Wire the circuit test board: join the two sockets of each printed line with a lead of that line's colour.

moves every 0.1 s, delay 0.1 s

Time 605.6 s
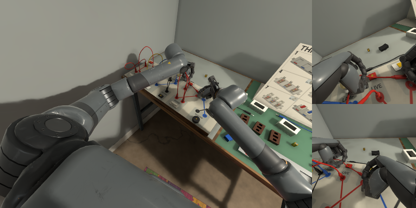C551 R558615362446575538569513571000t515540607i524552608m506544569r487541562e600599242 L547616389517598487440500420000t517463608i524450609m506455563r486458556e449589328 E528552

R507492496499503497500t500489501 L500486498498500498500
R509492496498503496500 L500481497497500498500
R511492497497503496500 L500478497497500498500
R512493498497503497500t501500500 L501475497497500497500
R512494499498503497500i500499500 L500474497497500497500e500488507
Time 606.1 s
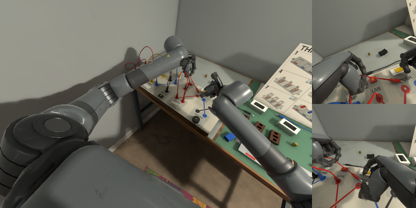C551 R562610360452579539573511567012t516527608i526566609m506544575r487540566e602597243 L547607388520596483440498420000t518463608i524450609m506455563r486457556e450586329 E528552

R512495500498503497500 L500475497497500498500
R510496500498502497500t501501500 L500478497497500498500
R507498500 L501481498497500498500
R505500500499501499500 L500486499497500498500
L500493499
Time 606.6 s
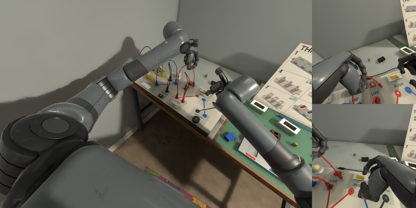C551 R568607360458582538576510564011t517527608i526565609m506544575r487540566e603594244 L548594386525594478441497420000t518463608i524450609m506455563r486457556e450582332 E528552

hold
hold
R500500500
hold
R500501500
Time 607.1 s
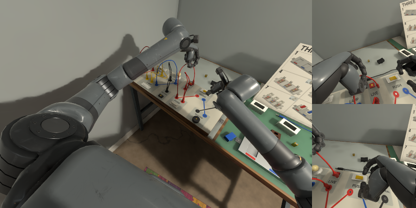C551 R569607360458583538577510563010t517528608i526565609m506544575r487540566e603594244 L548592386526594476440496420000t518463608i524450609m506455563r486457556e450581332 E528552

hold
hold
hold
R494501507499499500500
R488502516498497501500 L500500500
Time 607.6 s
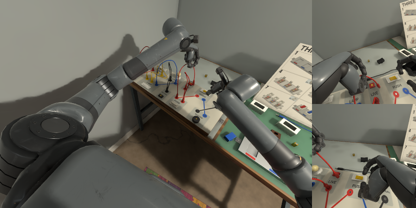C551 R569607360458583538577510563010t517528608i526565609m506544575r487540566e603594244 L548592386526594476440496420000t518463608i524450609m506455563r486457556e450581332 E528552

R484504522497496501500
R482505523497496500500e489490525
R482505522498496500500e489490523
R485506519498497501500e489492520
R489505514499498501500
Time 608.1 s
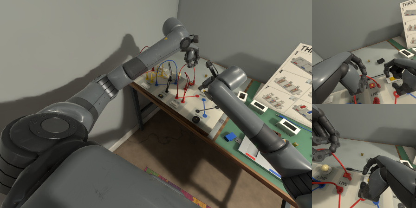C551 R560609370455584531572514568010t517528608i526565609m506544575r487540566e598591256 L548592386526594476441496420000t518463608i524450609m506455563r486457556e450581332 E528552

R492504510499498500500
R496503505
R499502501500500500500
hold
hold
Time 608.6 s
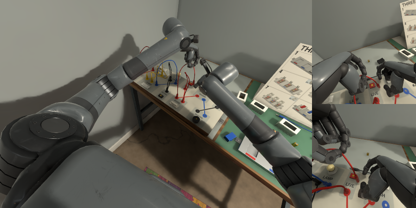C551 R557611375454584528570515569010t517528608i526565609m506544575r487540566e594589261 L548592386526594476440496420000t518463608i524450609m506455563r486457556e450581332 E528552

R496501503
R492502506501500501500
R490502506
R492502505
R494502503
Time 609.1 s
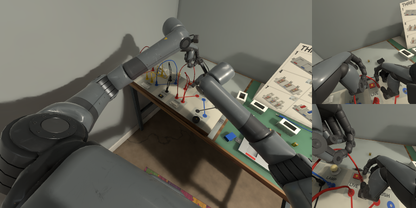C551 R554611377453584529570515570010t517528608i526565609m506544575r487540566e592589262 L548592386526594476440496420000t518463608i524450609m506455563r486457556e450581332 E528552

R496502502
hold
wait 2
Rt500504500i499495500
hold
Ri500495500
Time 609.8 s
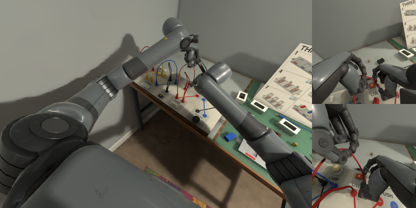C551 R552611378453584529570515570009t517528608i525564609m506544575r487540566e591589264 L548592386526594476440496420000t518463608i524450609m506455563r486457556e450581332 E528552

Rt500502500i499494500
Rt500502500
Rt500502500i500494500
Rt500499499i500499499
Rt501503498i500496497m500500499r500500499
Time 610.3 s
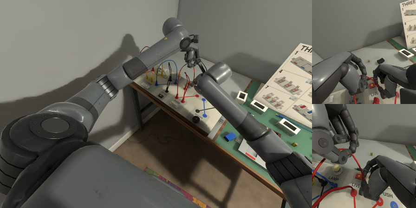C551 R552611378453584529570515570001t517532608i525556610m506544575r487540566e591589263 L548592386526594476440496420000t518463608i524450609m506455563r486457556e450581332 E528552

Rt501508496i499493495m500500497r500500497
Rt501510495i499491494
Rm500500497r500500497
Rt502510497i499490495m500500497r500500497
Rm500500497r500500497
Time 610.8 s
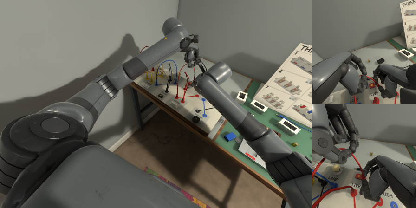C551 R552611378453584529570515570000t516534606i525554608m506544572r487540563e591589263 L548592386526594476440496420000t518463608i524450609m506455563r486457556e450581332 E528552

Rt503509497i499490494m500500497r500500497
Rm500500497r500500497
hold
Rm500500497r500501498
hold
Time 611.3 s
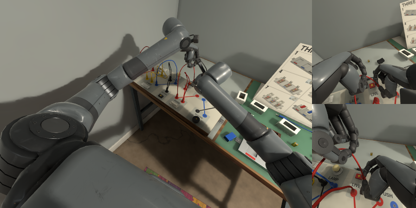C551 R552611378453584529570515570000t516534607i525554609m506544567r487540558e591589263 L548592386526594476440496420000t518463608i524450609m506455563r486457556e450581332 E528552

hold
Rm500501498r500501499 Lt501492496i500506495m500500501r500500501
Lt500499498i500498498m500501505r500501505
Lt500507499i501489500m500500506r500503507
Lt500510500i501486500m500501508r500501505
Li501488501m500500506r500500506
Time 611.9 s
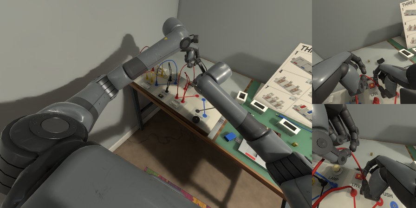C551 R552611378453584529570515570000t516534607i525554609m506545563r487542557e591589263 L548592386526594476440496420000t517466607i525443608m506456569r487460562e450581332 E528552

Li501495500m500500505r500500504
hold
hold
hold
L500499500
L500493500
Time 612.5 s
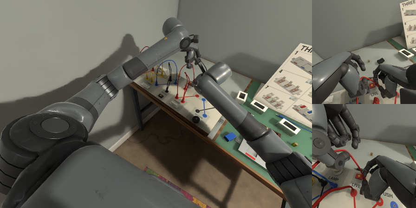C551 R552611378453584529570515570000t516534607i525554609m506545563r487542557e591589263 L548592386526594476440496420010t517472608i526436609m506456575r487460566e450581332 E528552

L499486501
R500500499500500501500 L498481502
R502498498501498503500t504509497i499489493r500501500 L498477504
R507494496503497505500 L499482507499500499500
R512490491504496506500 L501494512496499498500
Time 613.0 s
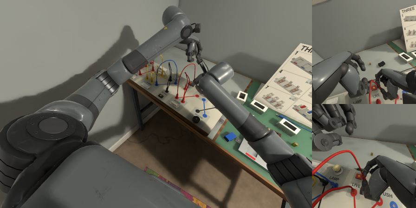C551 R553610377450582529568517571000t516534607i525554609m506545563r486543557e592589263 L547582387526594476440496420010t517472608i526436609m506456575r487460566e452577334 E528552

R513489486504496506500 L501507518492498496500
R512492481504497505500 L499517524489497494500
R507496477504499504500 L496526526487497493500
R501502476503501502500e511509476 L493533525488497492500
R497507479503502500500 L491537521488497492500
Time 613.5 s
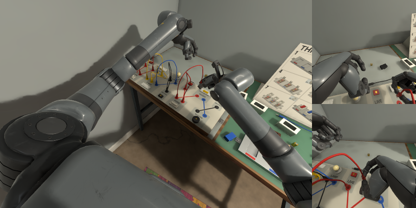C551 R558606368442575533564517575000t517534607i525554609m506545563r486543557e599593252 L547590398536585461443486419010t517472608i526436609m506456575r487460566e456575335 E528552

R495511485503503498500 L490538519488497492500
R496509491502503498500 L491535515488497492500
R498505497 L492529512488497492500
L495521507490498493500
L498510503494499495500
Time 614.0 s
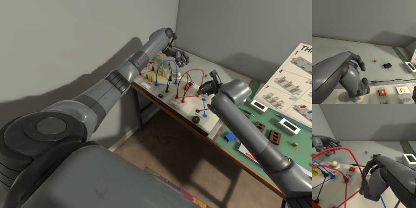C551 R557609362445574538567513573000t517534607i525554609m506545563r486543557e600598244 L542607406550567445444476421010t517472608i526436609m506456575r487460566e462577334 E528552

L499503501497499497500
R500501499 L499501500
L499502500500500500500
L500501500
hold
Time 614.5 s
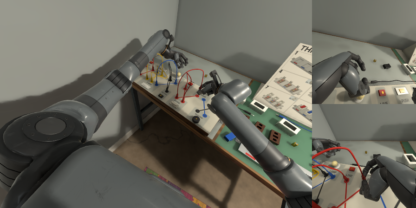C551 R557609362445574537567513573000t517534607i525554609m506545563r486543557e600598244 L542609406553562442444475421010t517472608i526436609m506456575r487460566e464577334 E528552

hold
R499506502t504510496i499487491
R498510504t504512495i499487490
R498511503i499486490
R500509500
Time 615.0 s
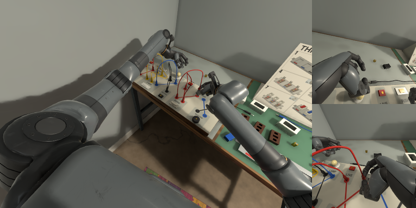C551 R556611363445574537567513573000t517534607i525554609m506545563r486543557e599598245 L542608406553562442444475421010t517472608i526436609m506456575r487460566e464577334 E528552

R502507498
R502506497
R501505498
R501504500
R501505500
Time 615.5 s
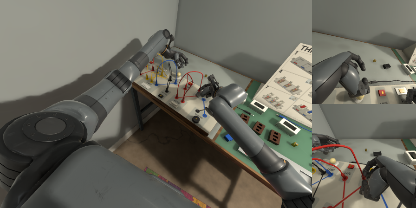C551 R557614363445574538567513573000t517534607i525554609m506545563r486543557e599600243 L542608406553562442444475421010t517472608i526436609m506456575r487460566e464577334 E528552

hold
hold
hold
hold
hold
L500501500
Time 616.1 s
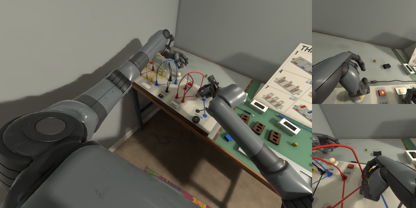C551 R557615363445574538567513573000t517534607i525554609m506545563r486543557e599600243 L542608406553562442444475421010t517472608i526436609m506456575r487460566e464577334 E528552

hold
Rt505517492i499482485
R501504499t506522488i498478480
R501505499t506523488
R501508499i498476480
R501509500t507523488
R502508500499501500500
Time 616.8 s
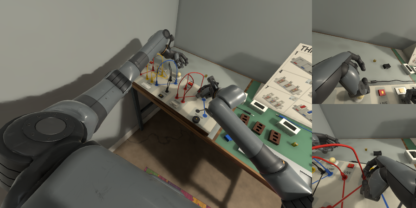C551 R557616363445574538567513573000t515535606i525553609m506545563r486543557e599600243 L542608406553562442444475421010t517472608i526436609m506456575r487460566e464577334 E528552

R502505500
hold
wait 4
R502504500t506516493i499483487
R502502500t501504499i499495498
R502501500499500498500t500499500i500501500
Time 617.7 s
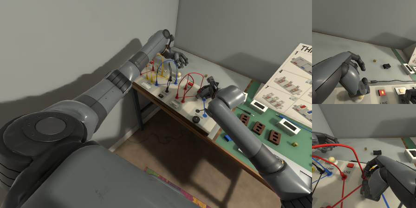C551 R557616363445574538567513573000t515535607i524553609m506545563r486543557e598600243 L542608406553562442444475421010t517472608i526436609m506456575r487460566e464577334 E528552

R501500500497500496500t500498500i500501500
R500497500495500492500i500502499
R499493500493500488500t500498499i500502499
R499491500493500486500t501496500i501507499m500499503r500499502e503482521
R499492500492499486500t502496501m500500506r500498506
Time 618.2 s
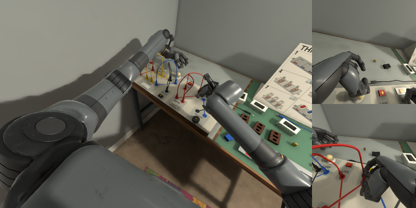C551 R557615362454583532569510572002t515532607i525556609m506545563r486543557e598597248 L542608406553562442444475421010t517472608i526436609m506456575r487460566e464577334 E528552

R500493500492499486500t502499501m500500506r500498507
R499493500492500486500t501502500i500501500m500500506r500499506
R498494500492500486500i500499500m500500505r500499504
R499494500493500487500t500502500i500499500m500499504
R499497500495500492500
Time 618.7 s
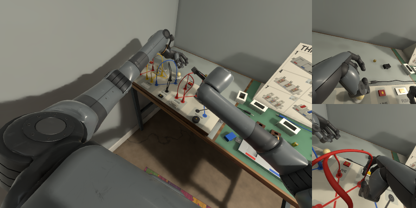C551 R558611362478596519570502571006t517530607i525562609m506544572r487540565e597588259 L542608406553562442444475421010t517472608i526436609m506456575r487460566e464577334 E528552

Rm500500502r500500501
R500501499m500500501
hold
Rt501502500i500497500
R500502500t500504500i499495500
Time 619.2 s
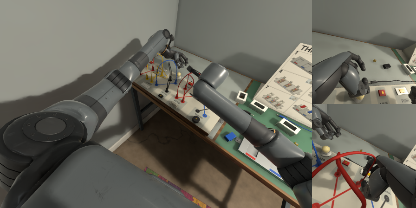C551 R558610362485598515570500571005t517532607i525561609m506544575r487540567e596586262 L542608406553562442444475421010t517472608i526436609m506456575r487460566e463577334 E528552

R500504500t500504500
Rt500503500i500495500
Rt500503500i499495500
R500501499t500503500i499495500
Rt500504500i500495499
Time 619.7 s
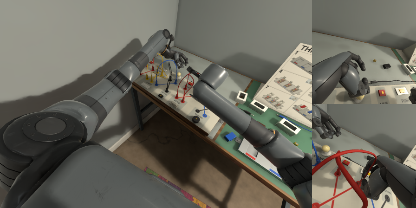C551 R558611362485598515570500571000t517536608i525554609m506544575r487540567e596586262 L542608406553562442444475421010t517472608i526436609m506456575r487460566e463577334 E528552

R500503500t500499500i500499500
R500506500t501510495i499490494m500500498r500500499
R500509500t503519489i498482487m500500497r500500497
R500511500500500501500t505525484i498477481m500500497
R500514500m500500497r500500497
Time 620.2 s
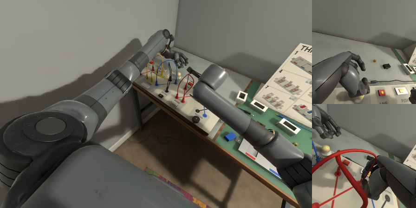C551 R558611362485598515570500571000t517536608i524553609m506544573r487540565e596587262 L542608406553562442444475421010t517472608i526436609m506456575r487460566e464577334 E528552

R500517500m500500497r500500497
R500520500m500500497r500500497
R500521500m500500497r500500497
R500520500
Rm500500497r500501497
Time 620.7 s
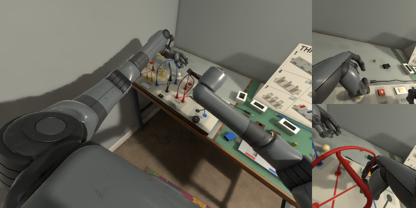C551 R558613363484597517570499571000t516537607i524553609m506544568r487540561e596588261 L542608406553562443444475421010t517472608i526436609m506456575r487460566e464577334 E528552

hold
Rm500500497
R499516499i498477482r500501499
R499508499t504518490i499484488m500500501r500500501
R500500499t502503497i500499496m500500506r500499505e502494502 L501500502
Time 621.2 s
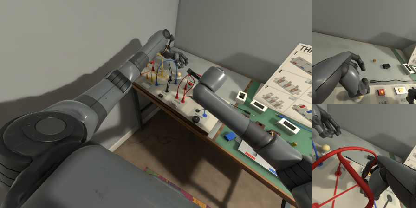C551 R558613363484597517570499571000t516537607i524553609m506544564r487541557e596588261 L542608406553562442444475421010t517472608i526436609m506456575r487460566e464577335 E528552

R503497497499500499500t501493500i501510500m500500509r500499508 L500488501502500502500
R508494494500500498500t501490500i501512500m500499507r500500507 L498473498505501504500
R520490486499500497500t500490501i501512501m500500505 L496460494507501507500
R533490479498500497500t500496500i501505500r500500502 L494455492508501508500
R541492475498500497500i500501500 L493459491508501508500
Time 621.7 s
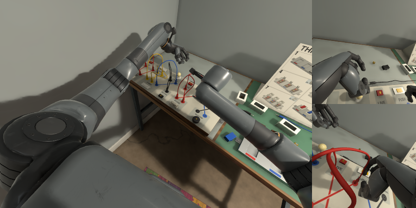C551 R562610359486598514570499571009t517528607i526564609m506543574r487541566e599586258 L541598406549569446445477420010t517472608i526436609m506456575r487460566e460575335 E528552

R544494473498500497500t500501500i500499500e527494469 L492467490507501507500
R544496473e526492467 L490474489507501506500e484491503
R544496473498501498500e523492466 L490479489506501505500
R544497473498501498500e520492465 L490482489505500505500
R544498473498500498500e518490465 L490485490504500504500
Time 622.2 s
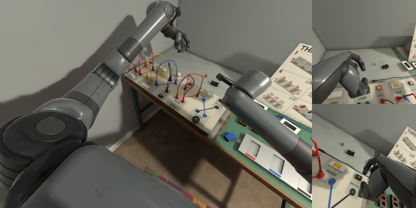C551 R586606344491599512571498571010t517528607i526565609m506544575r487540567e612584241 L536580401539581456446481418010t517472608i526436609m506456575r487460566e452571336 E528552

R545499473498500498500 L490487489504500504500
R545499474499501498500 L490489489504500504500
R545499474499501498500 L489491489504500504500
R545499474 L489492490504500504500
R545500474498501498500e508482466 L489493489503499504500
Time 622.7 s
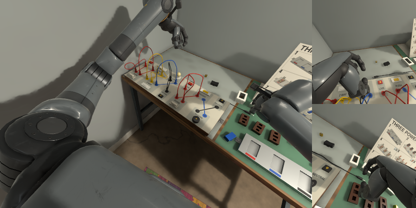C551 R611605330495599509571497570009t517528607i526565609m506544575r487540567e620578221 L530572395532588464448484416010t517472608i526436609m506456575r487460566e445570336 E528552

R546501474e506480469 L489494489503499504500
R545500474499501498500e504481470 L489496489503500504500
R545500474499501498500e502482472 L489497489503500504500
R545501475498501499500e501481475 L490497489503499503500
R546501475498501499500 L489498489503499503500
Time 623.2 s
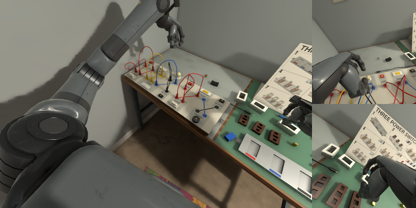C551 R636604315498600507572497569009t517528607i526565609m506544575r487540567e623569203 L524569389526592470451486414010t517472608i526436609m506456575r487460566e439570334 E528552

R547501475499501498500 L489499489503499504500
R546502475499501498500 L489499489503499504500
R546502475498501498500 L489501489503499504500
R546502476 L489501489503499503500
R546502476499501498500 L489502489503499503500
